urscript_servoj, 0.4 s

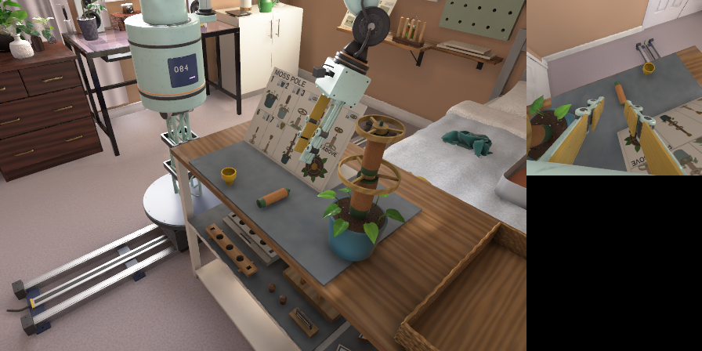R joints -9 57 91 -31 48 -28, 835 -2 198, -12 -40 -91, -88 47 -9, 52. Torso joints 317. Camera 1377 -596 698, -62 51 -60, 62 78 2
servoj([-0.1576, 0.9962, 1.5888, -0.5409, 0.8312, -0.4820])
rq_move(180)
set_torso([0.317])

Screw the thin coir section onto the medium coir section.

servoj([-0.1897, 1.1024, 1.6114, -0.6694, 0.7997, -0.7176])
